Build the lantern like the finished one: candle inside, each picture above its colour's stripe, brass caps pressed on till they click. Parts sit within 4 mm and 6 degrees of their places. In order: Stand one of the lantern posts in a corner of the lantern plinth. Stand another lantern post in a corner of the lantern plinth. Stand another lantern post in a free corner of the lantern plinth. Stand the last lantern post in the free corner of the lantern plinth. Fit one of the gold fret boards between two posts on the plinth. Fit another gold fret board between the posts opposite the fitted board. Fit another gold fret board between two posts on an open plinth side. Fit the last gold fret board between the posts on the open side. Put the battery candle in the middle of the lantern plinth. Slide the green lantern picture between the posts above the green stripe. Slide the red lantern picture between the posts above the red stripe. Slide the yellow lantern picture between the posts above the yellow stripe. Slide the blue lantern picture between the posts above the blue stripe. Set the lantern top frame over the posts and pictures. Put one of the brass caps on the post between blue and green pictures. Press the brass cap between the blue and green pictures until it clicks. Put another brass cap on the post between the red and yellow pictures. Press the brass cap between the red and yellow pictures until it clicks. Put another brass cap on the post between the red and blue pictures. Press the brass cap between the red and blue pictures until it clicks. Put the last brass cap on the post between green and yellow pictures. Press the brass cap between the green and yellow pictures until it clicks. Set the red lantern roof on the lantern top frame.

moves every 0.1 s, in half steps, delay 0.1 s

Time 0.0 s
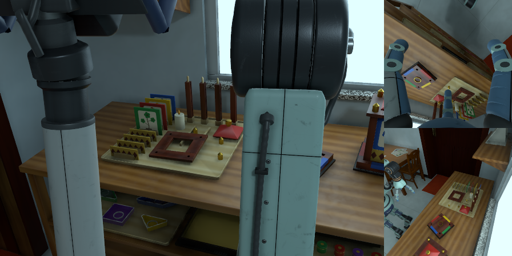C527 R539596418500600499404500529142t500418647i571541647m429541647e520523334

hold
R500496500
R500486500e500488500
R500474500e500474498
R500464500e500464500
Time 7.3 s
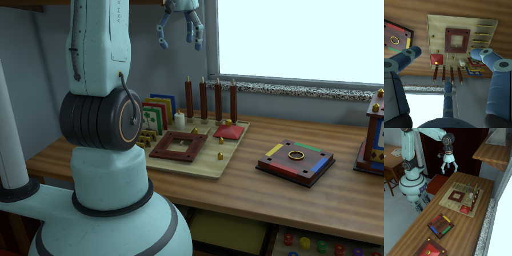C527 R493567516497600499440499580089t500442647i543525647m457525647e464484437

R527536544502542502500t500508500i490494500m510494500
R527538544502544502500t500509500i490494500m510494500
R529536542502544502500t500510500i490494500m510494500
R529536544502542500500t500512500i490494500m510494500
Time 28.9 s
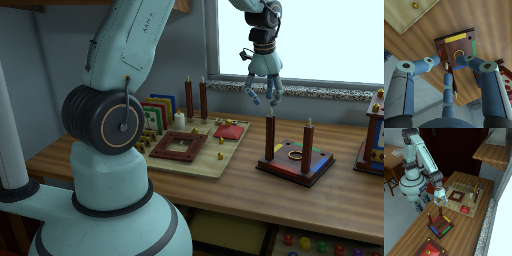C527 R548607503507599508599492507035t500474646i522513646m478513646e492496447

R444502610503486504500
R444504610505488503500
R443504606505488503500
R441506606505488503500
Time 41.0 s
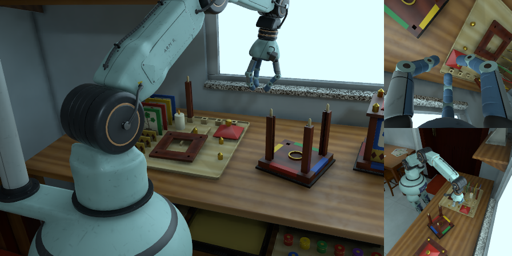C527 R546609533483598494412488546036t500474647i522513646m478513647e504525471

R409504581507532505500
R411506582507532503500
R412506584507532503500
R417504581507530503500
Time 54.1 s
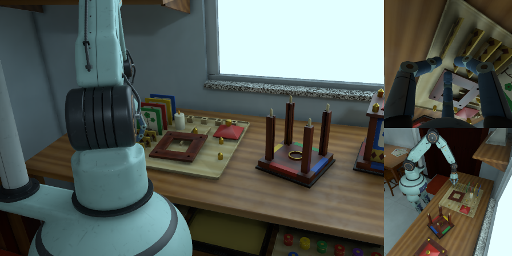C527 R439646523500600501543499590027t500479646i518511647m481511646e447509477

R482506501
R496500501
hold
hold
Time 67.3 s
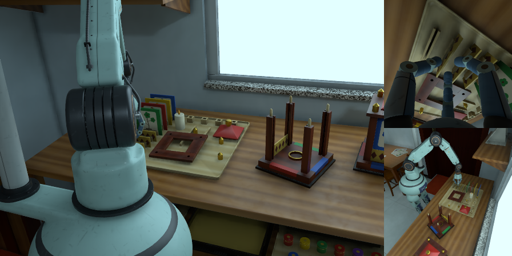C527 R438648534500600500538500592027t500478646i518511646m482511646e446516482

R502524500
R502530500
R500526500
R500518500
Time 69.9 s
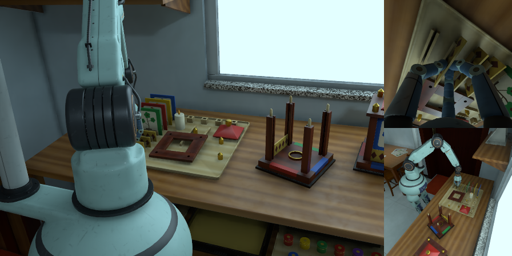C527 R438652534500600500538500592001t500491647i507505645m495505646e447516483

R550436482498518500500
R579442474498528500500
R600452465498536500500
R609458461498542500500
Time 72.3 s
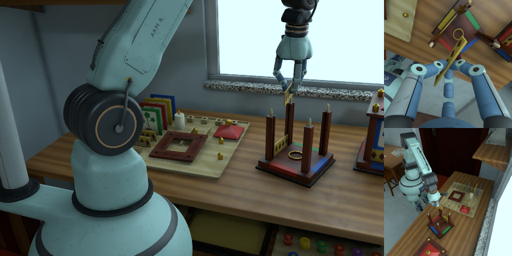C527 R570596491495600501585505448001t500491647i506505645m495505646e507505445

R577532476500528500500
R545542487500516498500
R518540497
R504524499500502498500
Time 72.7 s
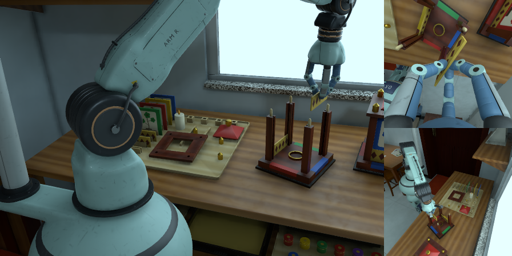C527 R585603487495600502575505434001t500491647i507505645m495505646e515513446

hold
hold
hold
R498504500502500502500t500514492m514489489
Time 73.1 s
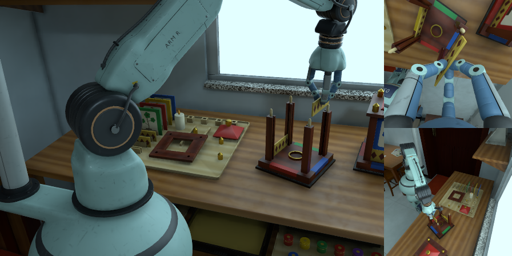C527 R585604487496600502574504433001t500491647i507505645m495505646e515513446

R496508501504502501500
R498516500
R500522500
R500524500
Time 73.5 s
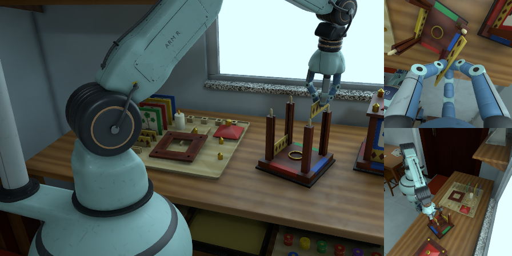C527 R584607487495600504573506432001t500491647i507505645m495505646e516513445

R500522500
R500516500
R500512500
R500508500
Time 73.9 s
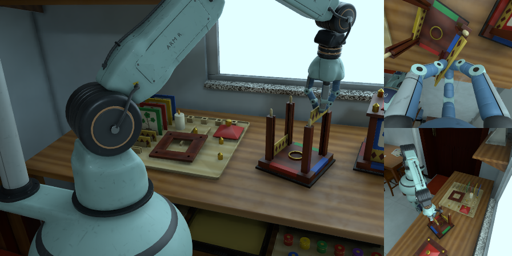C527 R584611487495600504573506432001t500491647i507505645m495505646e517515446

R500508500
hold
hold
hold
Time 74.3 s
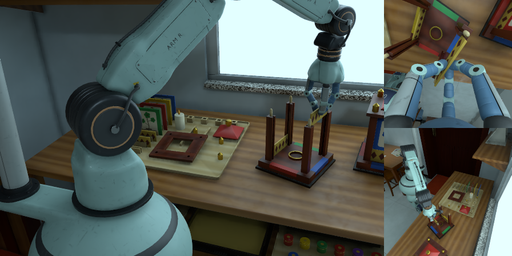C527 R584613487495600504574506432001t500491647i507505645m495505646e517515446

R500528500500500498500
R498558502497500494500
R498574502495500495500m513488490
R498578502495500495500
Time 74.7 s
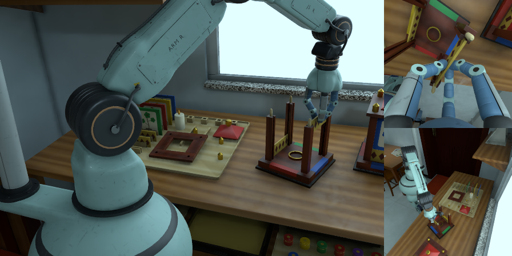C527 R584621487497600502574503432001t500491647i507505645m495505646e518517447

R498582500
R500582500
R500576500500500498500
R500572500
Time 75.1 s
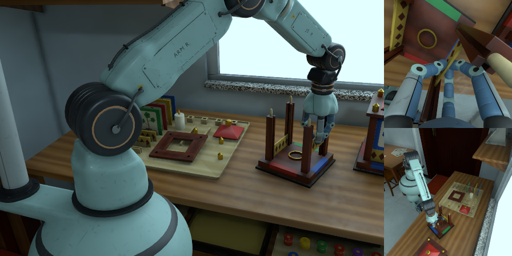C527 R584638487499600500574501432001t500491647i506505645m495505646e522525451

R500554500
R500534500
R498516500
R498506500
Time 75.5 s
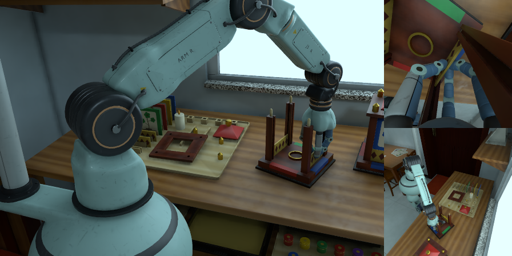C527 R584649487500600500574500433001t500491647i506505645m495505646e525531453

R500502500
hold
Rt500511495i490493494m510491493
Rt500504498i496498498m504497498
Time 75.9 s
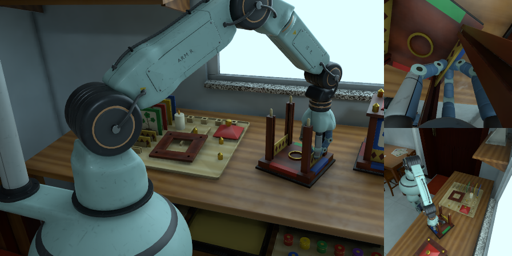C527 R584649487500600500574500433002t500490647i507506646m495506646e525532453

Rt500499500i501501500m499501500
Rt500497500i503501500m497501500
R500502500t500495500i504502500m496502500
Rt500488499i509504500m488505500
Rt500490499i509504501m487505500
Rt500494500m491503500
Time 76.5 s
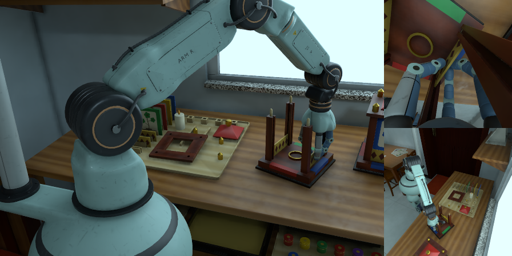C527 R584649487500600500574500433016t500482647i513509646m488509646e525532453

Rt500499500i504501501
hold
hold
hold
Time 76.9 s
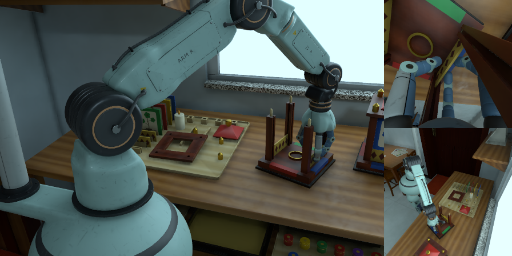C527 R584649487500600500574500433026t500478647i518510647m482511646e525532453

R500494500
R500474500
R500450500
R500420500
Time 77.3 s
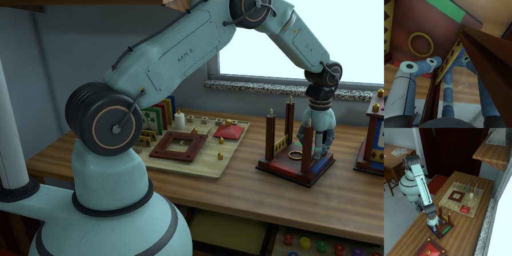C527 R584647487500600500574500433026t500478647i518510647m482511646e524530453

R500400498
R500386498
R498384500
R494378503500498502500
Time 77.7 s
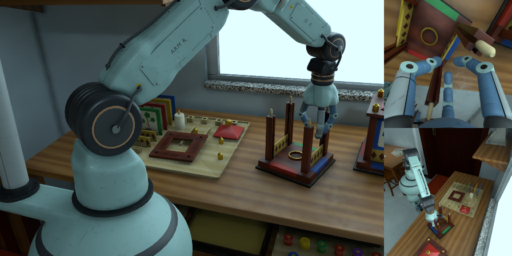C527 R584623487500600501574500433026t500478647i518510647m481511646e517516448

R483386507500494502500
R450416520500480500500
R416450535498468500500
R395486544498460500500
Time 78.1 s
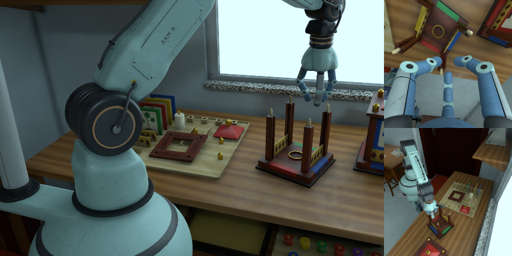C527 R579603489500600501578501438026t500478647i518510647m481511646e510508446

R392514545500458500500
R393532545500458500500
R393538545500458502500
R392538545500458502500
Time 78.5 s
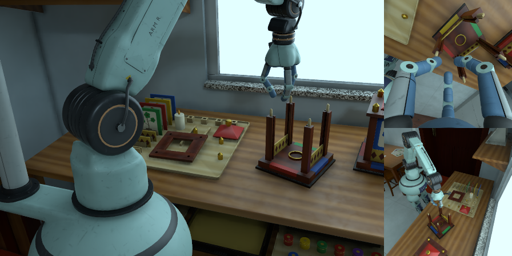C527 R556604498501600501593500464027t500478647i518510647m481511646e497500448

R393538545500458500500
R393538545500458500500
R393538545500460502500
R393538545500460502500
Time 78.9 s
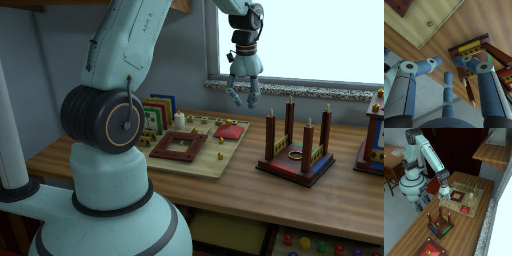C527 R530613509501600500600499500027t500478647i518510647m481511646e486498454

R393538545500458502500
R395538544500458500500
R395536542500460500500
R393536545500458502500
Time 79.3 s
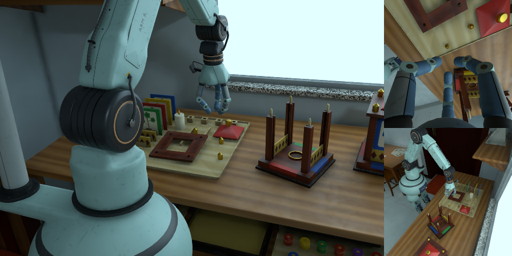C527 R509621517500600500596500527027t500478647i518510647m481511646e480499460

R395538544500458502500
R393538545502460502500
R393538545502460502500
R393538545500458500500
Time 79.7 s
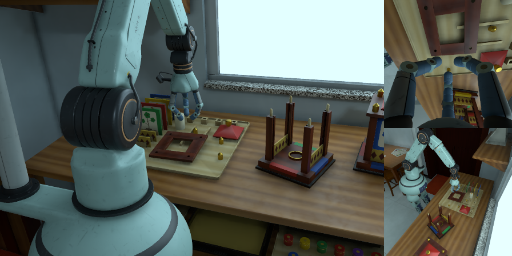C527 R486629527500600500583500555027t500478647i518510647m481511646e470503468

R393538545500458500500
R395536544500460502500
R395536544502460502500
R403536541502462502500
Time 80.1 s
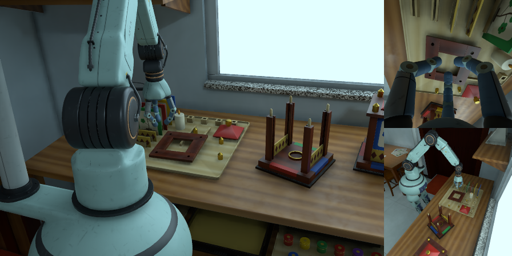C527 R463637536500600499562500578027t500478647i518510647m481511646e460510477

R412536536500466502500
R437534528500474500500
R462532518502484500500
R483520507
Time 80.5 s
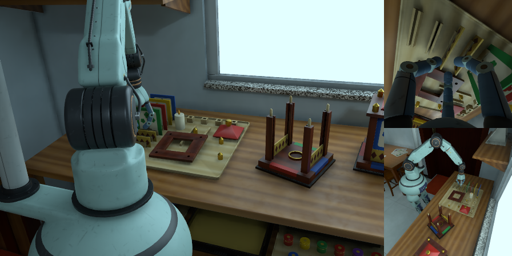C527 R443646544501600500539500592027t500478647i518510647m481511646e449520485

R496506501
R500498500500500502500
hold
hold
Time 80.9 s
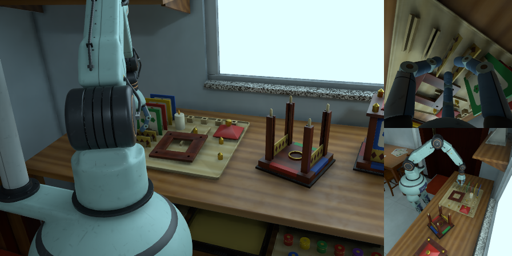C527 R442648544500600500538500592027t500478647i518510647m481511646e449520486

R502506500
R502516500
R502526500
R502532500
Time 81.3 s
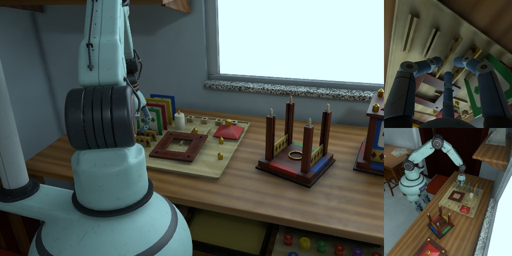C527 R442649544500600500538500592027t500478647i518510647m481511646e449521486

R500530500
R500520500
R500510500
hold
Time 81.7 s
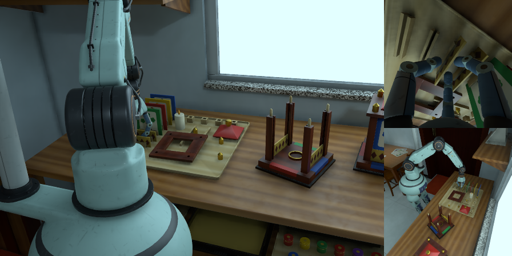C527 R442655544500600500538500592027t500478647i518510647m481511646e449525489

hold
Rt500505500i496498500m504498500
hold
Rt500505500i496497500m504497500
Rt500505500i495497500m504497500
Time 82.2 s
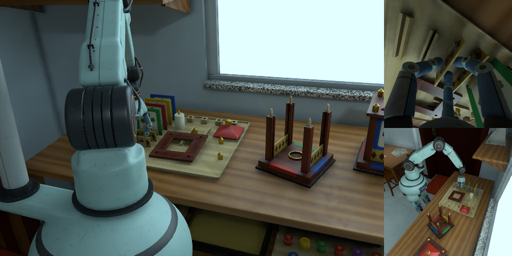C527 R442655544500600500538500592021t500482647i516509647m484510646e449525489

Rt500505500m504497500
Rt500505500i495497500m504498500
Rt500505500i495497500m504498500
Rt500505500i495497500m504497500
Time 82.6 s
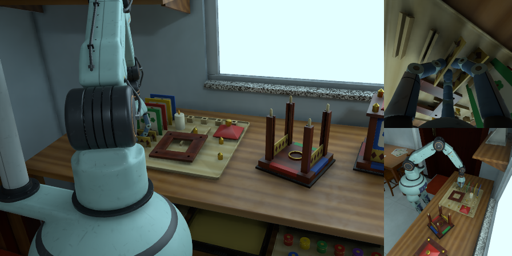C527 R442655544500600500538500592010t500488647i511507647m488507647e449525489

Rt500500499i500500499m504497500
Rt500499499m505497500
Rm506496499
Rt500502499i498498499m502498498
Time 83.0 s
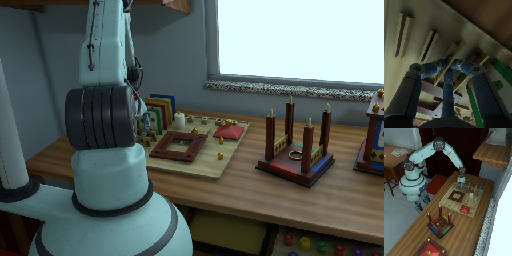C527 R442655544500600500538500592007t500488647i509506647m491506648e449525489

Rt500507497i492494496m507495495
Rt500512494i486491492m512491490
R500496500t500514493i484490490m515489489
R500476498i486491491
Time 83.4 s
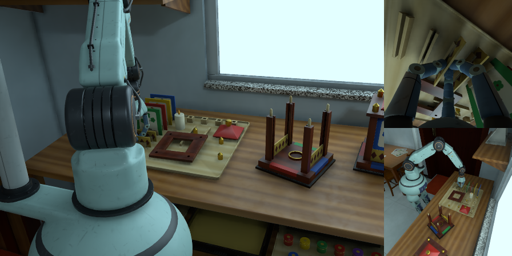C527 R442655544500600500538500592002t500489646i507505646m494505646e449525489

R505456495
R530446485500502500500m513491491
R559448473498504500500
R583454461498506500500
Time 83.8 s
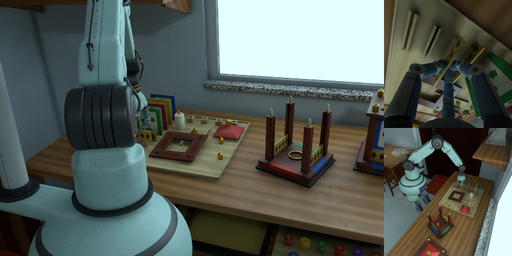C527 R445648543500600500539500592001t500490646i506505645m495505646e450519485

R598458453498508500500
R604458450498510500500
R603458448498508500500
R603458448498508498500
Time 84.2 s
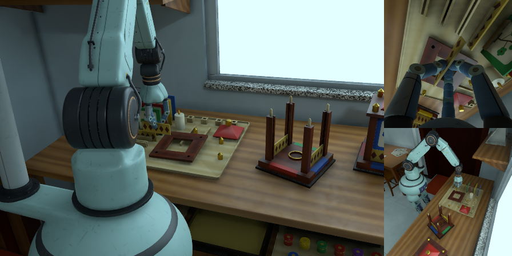C527 R465638534499600500544501590001t500490646i506505645m495505646e461509476

R604458450498508498500
R606460450498508500500
R606460450498508500500
R604458450498510498500
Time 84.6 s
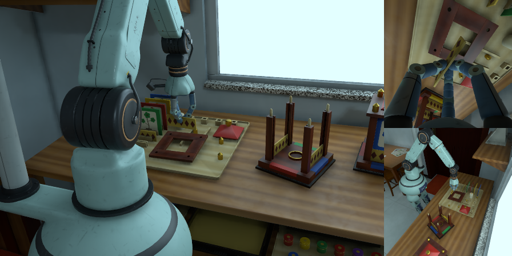C527 R488629523498600499549502587001t500490646i506505645m495505646e472502466

R602458450498510498500
R602458450498508500500
R604458450498508500500
R604460450496508499500
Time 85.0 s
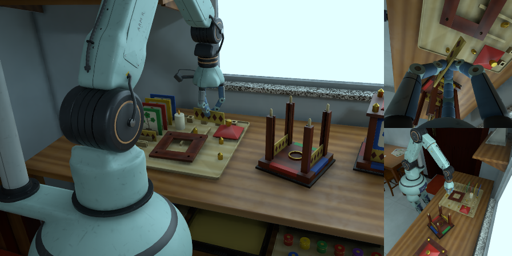C527 R510619512498600499555502584001t500490646i506505645m495505646e480497457

R602460452496508499500
R602460452498508500500
R602458452498508500500
R602458450498508500500
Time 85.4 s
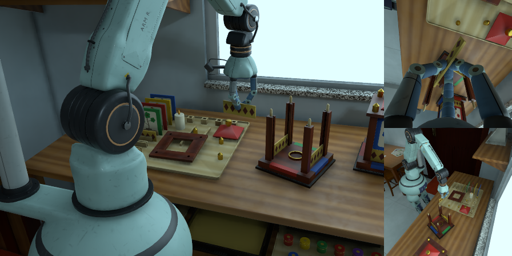C527 R535609500497600497560504580001t500490646i506505645m495505646e490496449

R602460450498508498500
R594470455498508498500
R585482459498508500500
R560504471
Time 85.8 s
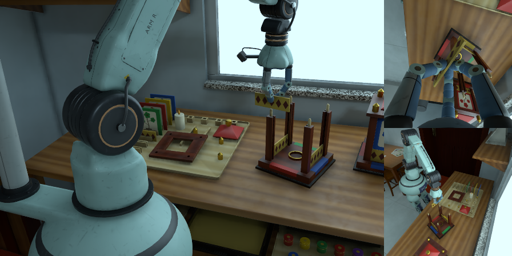C527 R557602490496600496565505576001t500490646i506505645m495505646e499499445

R534518485500502498500t500513493m512491492
R515516494
hold
hold
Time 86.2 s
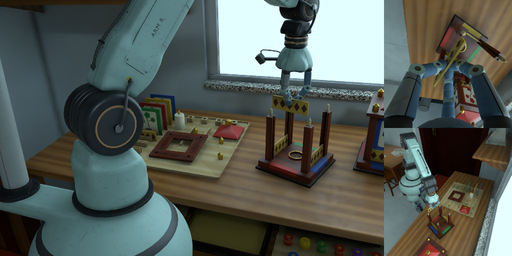C527 R564604487496600496567505574001t500490646i506505645m494505646e502501445

hold
hold
R500502502
R501506504502502502500i486491490
R500516502
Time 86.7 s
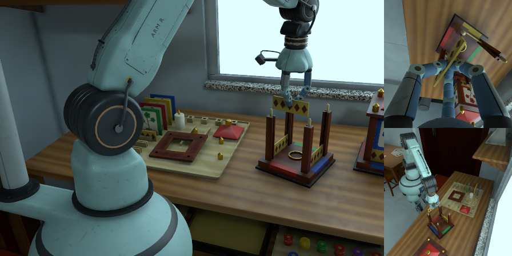C527 R564604487496600496567505574001t500490646i506505645m494505646e502501445

R502524500502500500500
R500526500t500512494i487491491m514490490
R500524500
R500518500
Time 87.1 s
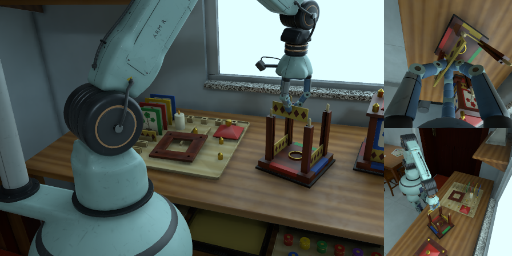C527 R564609487496600498567504574001t500490646i506505645m494505646e503503446

R500512500
R500508500
R500508500
hold
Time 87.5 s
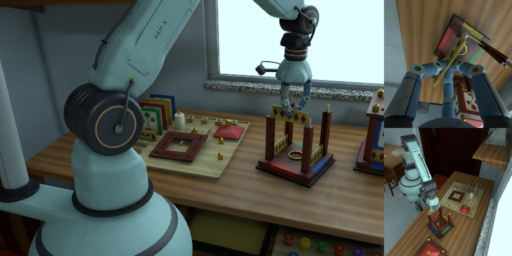C527 R564612487496600498567504574001t500490646i506505645m495505646e504504447

hold
hold
R500528500
R500558500502500498500
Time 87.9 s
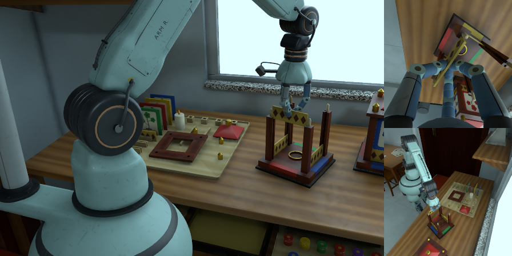C527 R564613487496600498567504574001t500490646i506505645m495505646e504504447

R500574500504500497500
R500578500504500497500
R498582498
R498580500502500498500
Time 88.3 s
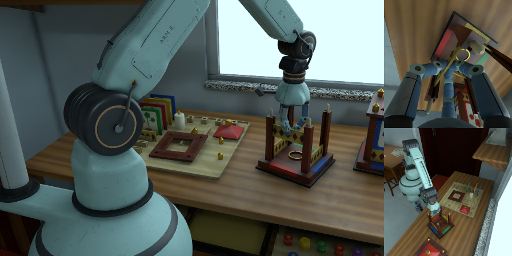C527 R564630487497600500567502574001t500490646i506505645m495505646e509509450

R500576500
R500572500
R500556500
R500536500
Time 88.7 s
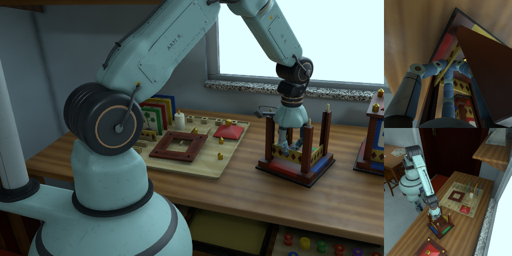C527 R563646487498600500567501574001t500490646i506505645m495505646e514518454

R500516498
hold
hold
hold
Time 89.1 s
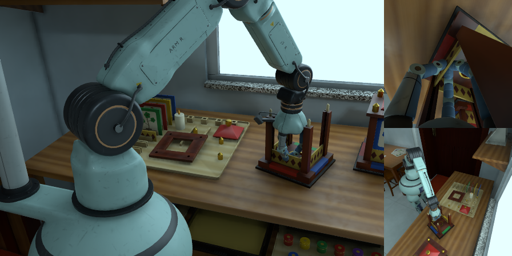C527 R563649487498600500567501574001t500490646i506505645m495505646e516521455

Rt500509495i490493493m511493493
Rt500503499i496498498m504497498
Rt500499500i501501500m499500500
Rt500497500i503501500m497501500
Rt500495500i504502500m496502500
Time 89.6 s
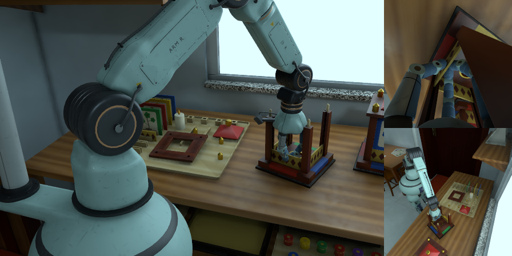C527 R563649487498600500567501574004t500488647i508506646m493506646e516521455

Rt500489500i509504501m488506500
Rt500491500i510505501m488505500
Rt500495500m491504501
Rm496501501
